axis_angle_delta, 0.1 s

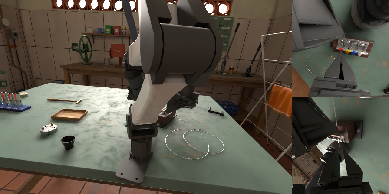R 48 -90 69, 9 63 -77, -21 -74 -64, 15. L 102 -90 59, -17 -8 -98, 33 94 -13, 0. Camera 163 -642 301, -26 91 -32, 95 29 6

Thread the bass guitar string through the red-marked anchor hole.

right position: 0.0 0.0 0.0; rotation: 0.12 0.56 0.82 0.1; gripper: 1.5
left position: 0.0 0.0 0.0
